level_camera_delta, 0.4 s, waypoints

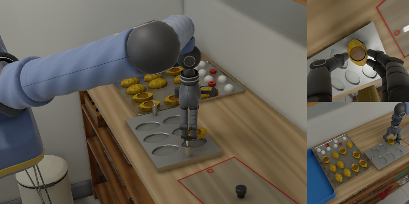R 73 887 1453, 1 100 0, -20 0 -98, 49, tips 0 -37 176, 15 34 178, -15 36 178. Base. Camera 958, -3 47 88, 100 6 0

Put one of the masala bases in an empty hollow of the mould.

R500502499500498500486t500504499i500496499m500496499 B500501500
